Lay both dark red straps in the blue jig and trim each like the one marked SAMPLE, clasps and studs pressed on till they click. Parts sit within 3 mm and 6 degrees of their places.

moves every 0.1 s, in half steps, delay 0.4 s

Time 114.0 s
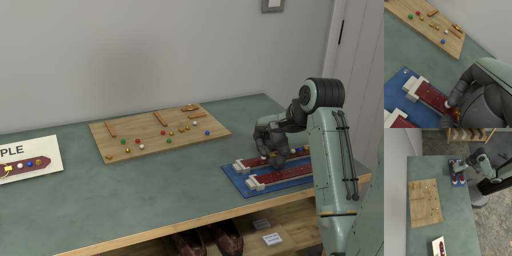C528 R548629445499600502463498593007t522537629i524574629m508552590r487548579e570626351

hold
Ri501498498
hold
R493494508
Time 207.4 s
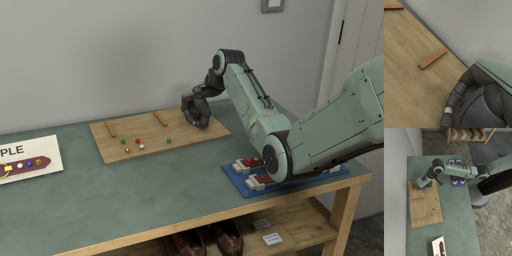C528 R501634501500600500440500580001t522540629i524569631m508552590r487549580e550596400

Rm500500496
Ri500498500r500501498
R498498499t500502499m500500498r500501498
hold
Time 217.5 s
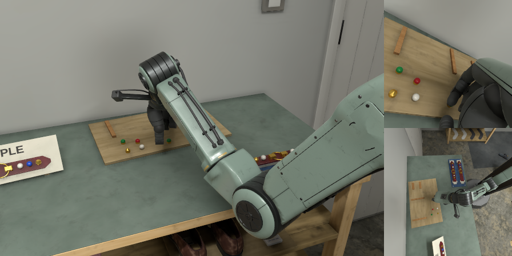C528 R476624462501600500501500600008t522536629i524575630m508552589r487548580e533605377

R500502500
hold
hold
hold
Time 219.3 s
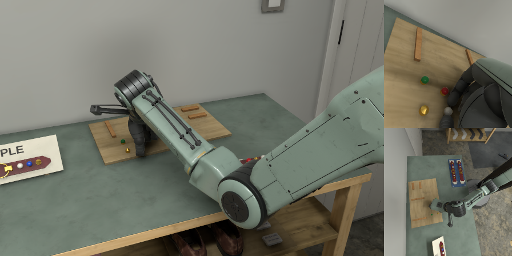C528 R465634465500600500506500600008t522537629i524575630m508552589r487548580e528602378

Rt500499500i500498500
Rt500500499i500499499m500500499r500500499
Rm500500497r500500497
Rt501503499i501498499m500500496r500500496
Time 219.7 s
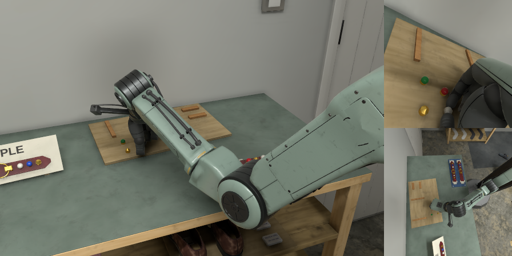C528 R465634465500600500506500600001t522540629i524570631m508552589r487548580e528602378

Ri500498500
R500500500m500500497r500501497
R500498500
R500498500
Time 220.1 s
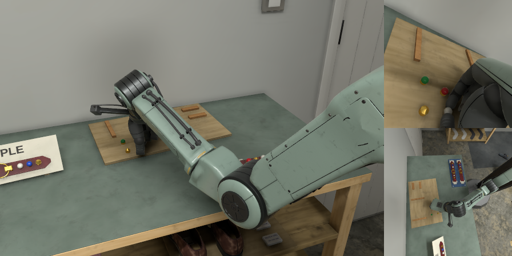C528 R465634465500600500506500600001t522540629i524568630m508552588r487549579e528602378

R500496500
hold
hold
hold
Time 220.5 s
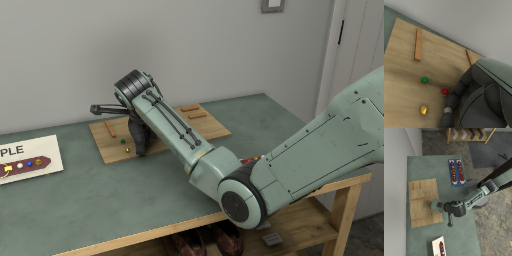C528 R465634465500600500506500600000t522541629i524568631m508552584r487549575e528602378

R503486499
R508472498500498500500t500501499
R528466491500494500500
R549470482500490500500
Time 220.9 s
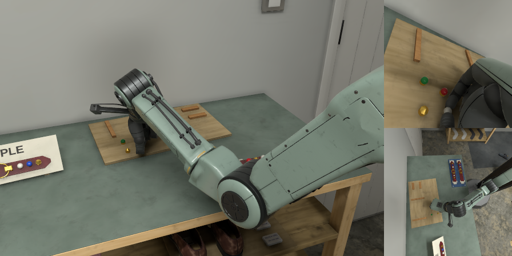C528 R465633465500600500506500600000t522541629i524568631m508552584r487550574e527602378

R570476473497488501500r500500501
R584482469498488499500
R592486467500488500500m500500501
R595490466498488499500
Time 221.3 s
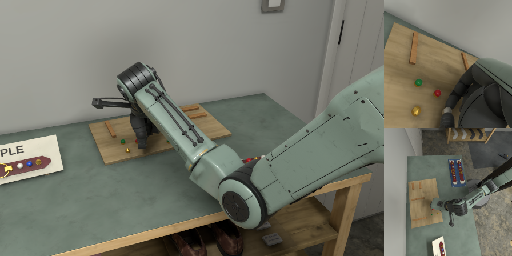C528 R468628464500600501504499600001t522541628i524568631m508552584r487550574e529603378

R596492464498488499500
R596494464498488499500
R597496465498490499500
R596498467498490499500
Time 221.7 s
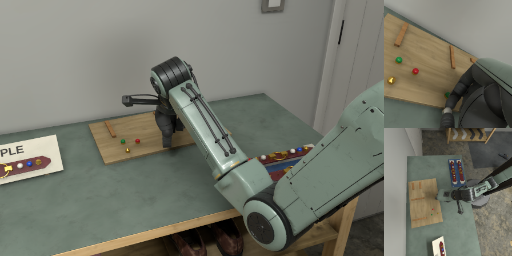C528 R486624458499600501494499600001t522540628i524568631m508552584r487550575e541611371

R597500465499488497500
R596502464499488497500
R596504464498488499500
R595506466498490499500
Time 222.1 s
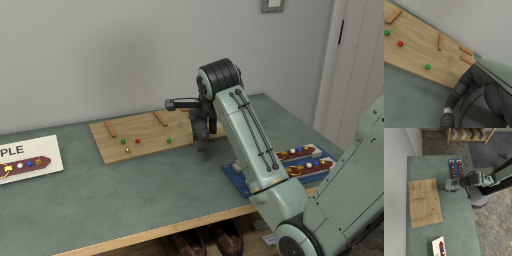C528 R507622450499600501486499599001t522540628i524568631m508552585r487550575e554617363

R592508467498490499500
R587510468498488499500
R575512473498488499500
R560514479499490497500
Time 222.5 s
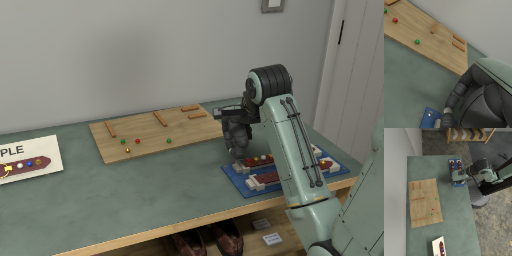C528 R528622442500600501476499597001t522540628i524568631m508552585r487550575e565620352

R543516485499492497500
R525516491500494500500
R512510495
R504504500499500497500
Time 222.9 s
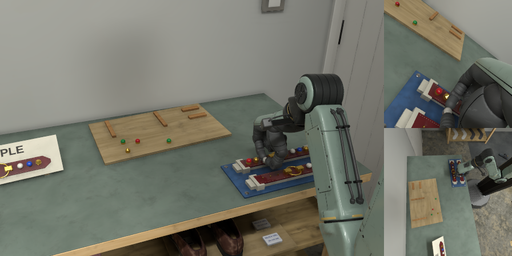C528 R547624435499600500468499595001t522540628i524568631m508552585r487550575e570621342

R500500500
hold
R500502500
R498508499
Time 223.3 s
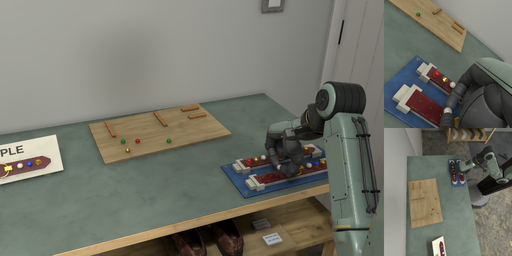C528 R553627432499600500463499593001t522540628i524568631m508552585r487550575e571622337

R495514497
R496516500
R498514499
hold
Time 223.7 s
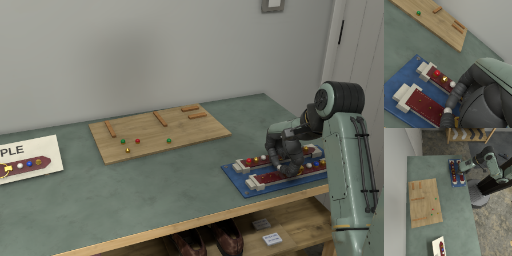C528 R553627433500600500464500593001t522540628i524568631m508552585r487550575e571622337

hold
hold
Rt500501500
Ri500499500
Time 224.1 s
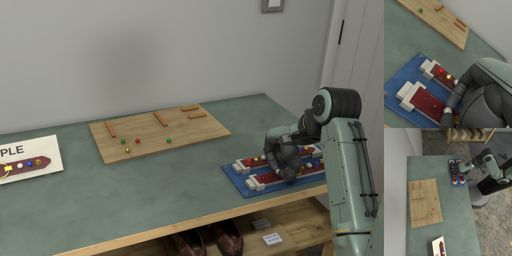C528 R553631432500600500464500593001t522540628i524568631m508552585r487550575e571622335

Rt500499500i500501500
hold
Rt500499500i500501500
Rt500498500i500502500
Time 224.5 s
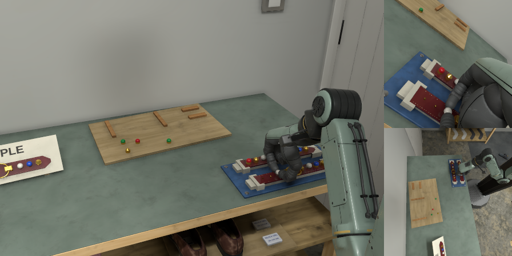C528 R553631432500600500464500593001t522540628i524568631m508552585r487550575e571622335

Rt500497500i499503500
Rt500496500i499505500
Rt500498500i499505500m500500502r500499502
Rm500500503r500499503
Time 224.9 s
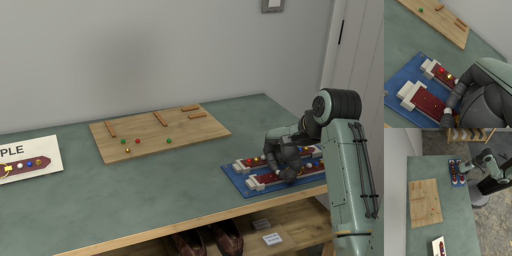C528 R553631432500600500464500593002t522539628i524569631m508552585r487550575e571622335

Rt501501500m499500504r500499504
R500492500t500501500i500501499
R501484498t500501500
R503482490
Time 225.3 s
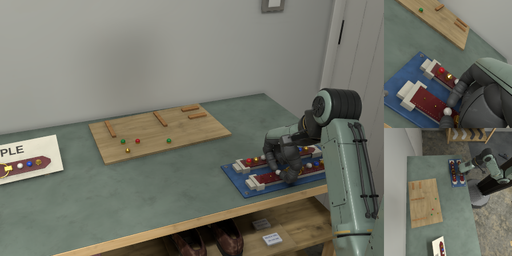C528 R553631432500600500464500593007t522536628i524573631m508552585r487549575e571622335

R508486482m500500501
R510492478
R506498481
R504504489
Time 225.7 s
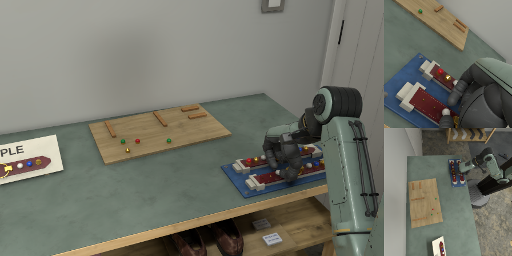C528 R553629432500600500464500593008t522537628i524576630m508552589r487548579e571622336

R502510497
R500514500
R500516500
R500522500
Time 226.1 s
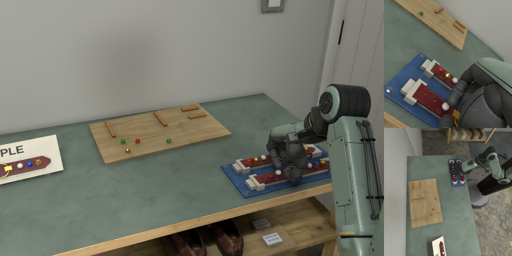C528 R554627428500600500464500593008t522537628i524576630m508552590r487548579e571621333

R499524497i499501503
R499522497
R500520496i499502505
R500508496i499503506
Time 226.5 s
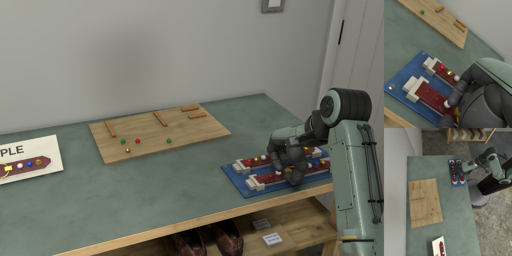C528 R555629428500600501464499593007t522537628i524575628m508552590r487548579e571621331

R500494496i498504507
R499484497
R498476499
R500480500i500500499
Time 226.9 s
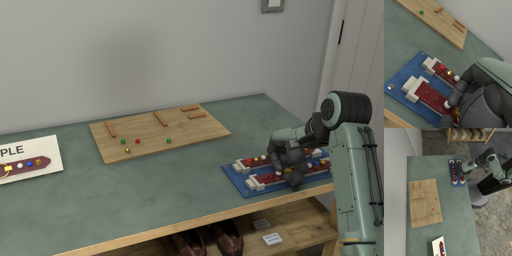C528 R554629428499600502464498593006t522537628i524574627m508552590r487548579e571621330

Ri500499497
hold
Ri500499498
R497498501
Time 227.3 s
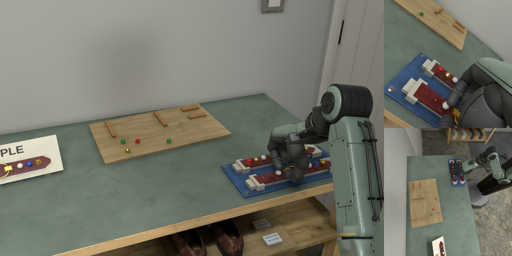C528 R554626427500600500464500593008t522537628i523577634m508552590r487548579e571622333

R483490506500496500500
R467482514500494500500
R447482521500492500500
R431486525499492502500
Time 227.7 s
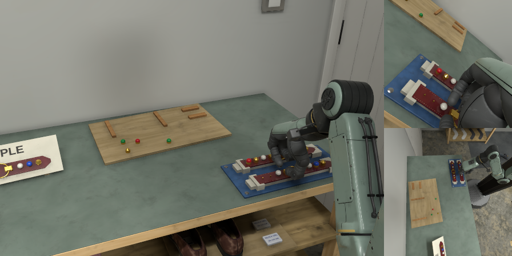C528 R555625427500600500464500593008t522537628i523576631m508552590r487548579e571622334

R417490529499490502500
R408492533500490500500
R403494535502492501500
R403494535501492503500
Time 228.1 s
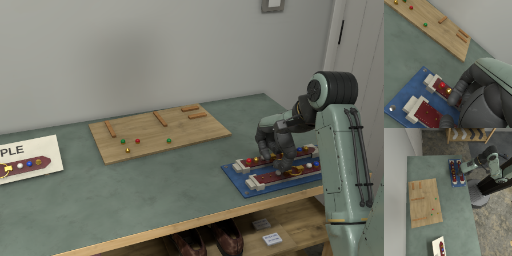C528 R545621431501600500459500591008t522537628i523576630m508552590r487548579e571621341

R403496535501490503500
R403498538502490501500
R402500537502492501500
R403502535501492503500
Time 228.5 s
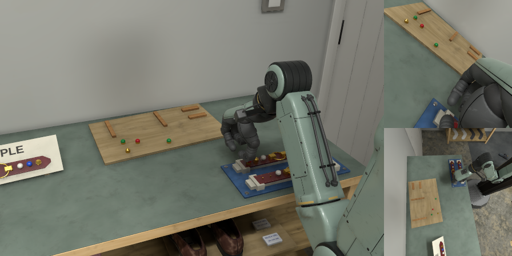C528 R525620438501600500453501588008t522537628i523576630m508552590r487548579e566620353

R403504535501492503500
R403504538501492503500
R403506538502492501500
R404508536502492501500
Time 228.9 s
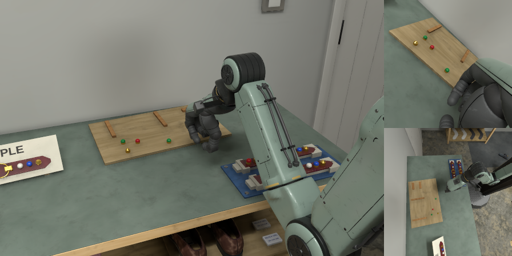C528 R503619446501600500447501585008t522537628i523576630m508552590r487548579e556617364

R407510535503490504500
R410514534503490504500
R422516530501492503500
R436518524501494503500
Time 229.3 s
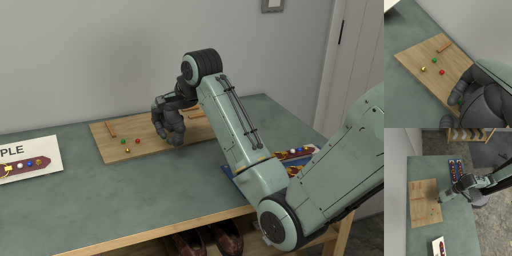C528 R482621454502600499442502581008t522537628i523576630m508552590r487548579e545611373

R455522519503494504500
R474522513503494502500
R490514506
R499506502
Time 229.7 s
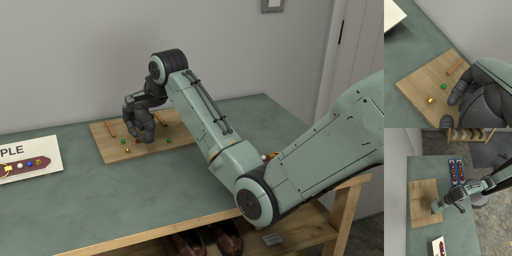C528 R463624461501600499436502577008t522537628i523576630m508552590r487548579e535604381

hold
hold
hold
hold
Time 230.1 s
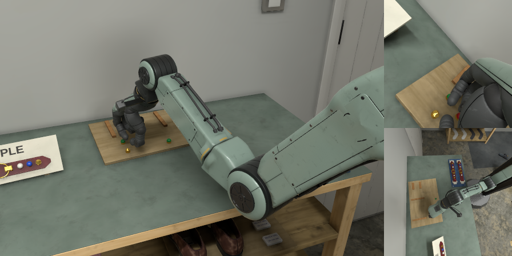C528 R457627463501600500434500575008t522537628i523576630m508552590r487548579e532602383

R494508494
R489516491
R490520492
R495518497
R498516499
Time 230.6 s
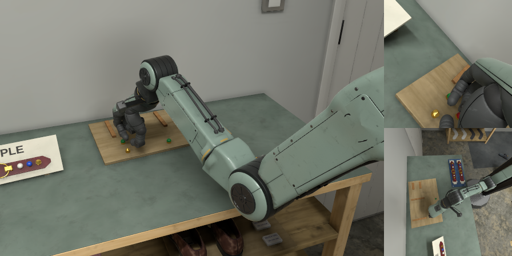C528 R458627463500600500434500575008t522537628i523576630m508552590r487548579e532602382

R500512500
hold
hold
Ri500498500
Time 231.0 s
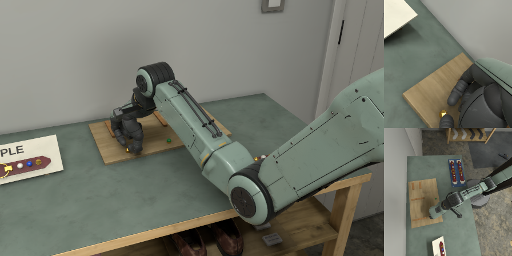C528 R456631461500600500434500575008t522537628i523576630m508552590r487548579e532603381

Rt500504500i500495500
hold
Ri501495500
Ri501495500
Rt500502500i501495500
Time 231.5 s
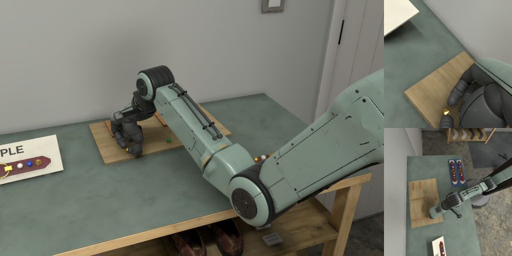C528 R456633461500600500434500575008t522537628i524576630m508552590r487548579e533603380

Rt500502500i500495500
Rt500499500i500499500
Rt500501499i500498498m500500498r500500499
Rm500500497r500500497
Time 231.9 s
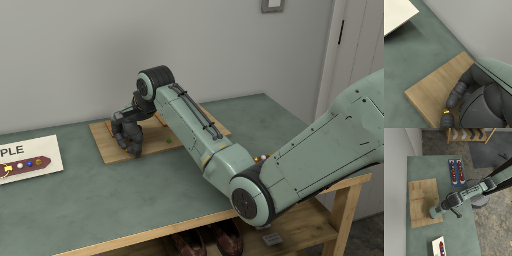C528 R456633461500600500434500575002t522541629i524571631m508552590r487548579e533603380

Rt500503499i500497499m500500496
R500498500i500498500m500500496r500500497
R500496500r500501497
Rm500500498
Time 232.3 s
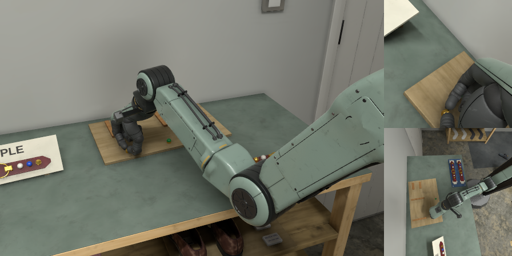C528 R456633461500600500434500575000t522541629i525568631m508552590r487548579e533603380

hold
hold
R503484499
R509470496
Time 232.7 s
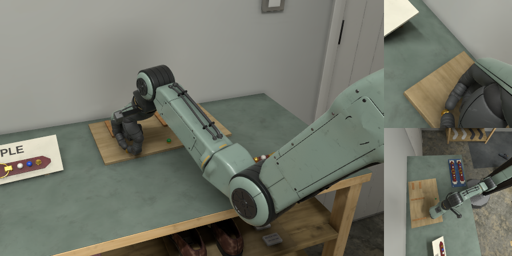C528 R456632461500600500434500575000t522541629i524567631m508552585r487549575e533603381

R531466490
R554472482498502499500
R574478475
R589482472500502500500
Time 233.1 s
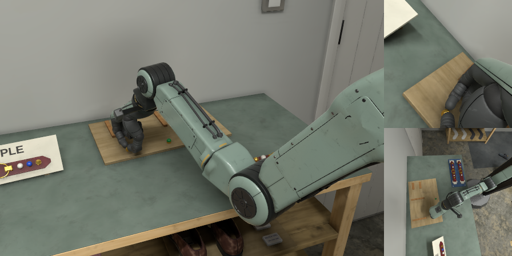C528 R456631461500600500434500575000t522541629i524567631m508552584r487549574e533603381

R597486470500504500500
R598488468
R598492468497502498500
R600496469497502498500
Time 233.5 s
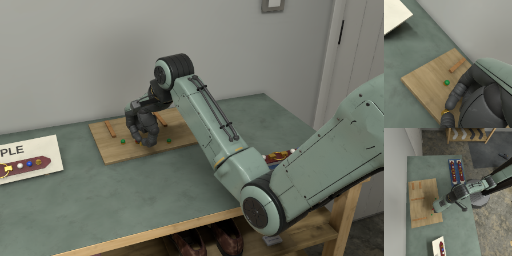C528 R469624457500600501435499576000t522541629i524567631m508552584r487549574e538607378

R600498469
R601500467499502497500
R601500467499504497500
R601502467
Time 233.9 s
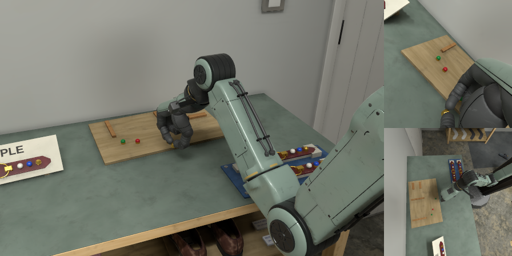C528 R488621451499600501437499577000t522541629i524567631m508552584r487549574e549613370

R601504467497502498500
R601506467
R598510468498502499500
R593512469499504497500
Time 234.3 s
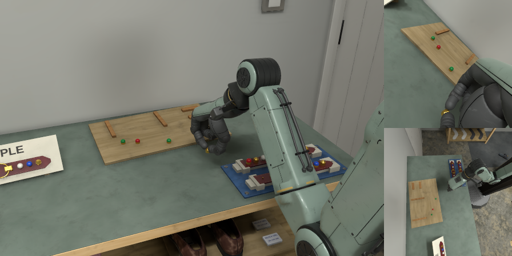C528 R510621444499600501438498578000t522541629i524567631m508552584r487549574e560618361

R581512474
R566514480
R546518487498502499500
R528518491
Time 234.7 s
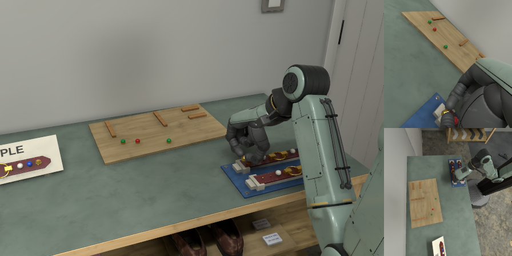C528 R534622436499600501439499580000t522541629i524567631m508552584r487549574e568620351

R515512494
hold
hold
hold
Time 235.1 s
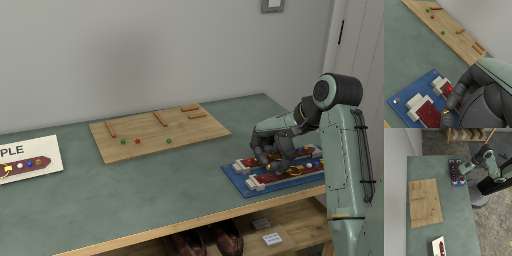C528 R547625432499600500441499580000t522541629i524567631m508552584r487549574e571621343

R498504499
R496510495
R496514495
R498512499
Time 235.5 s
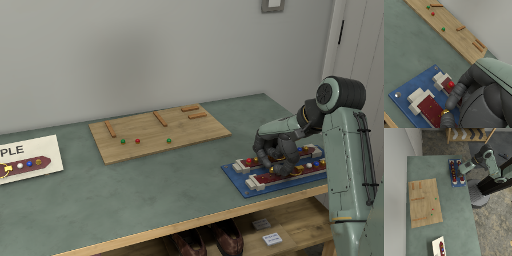C528 R548626431500600500441500580000t522541629i524567631m508552584r487549574e571621342

R500510500
R500508500
hold
R500502500
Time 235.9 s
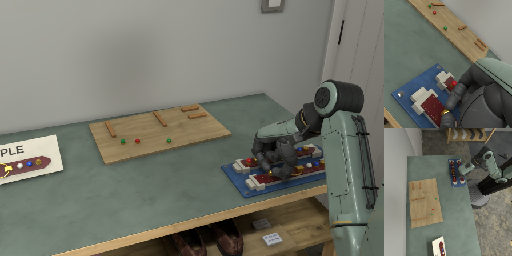C528 R547629431500600500441500580000t522541629i524567631m508552584r487549574e571621340

hold
hold
Rt500502499
Rt500501500i500499500
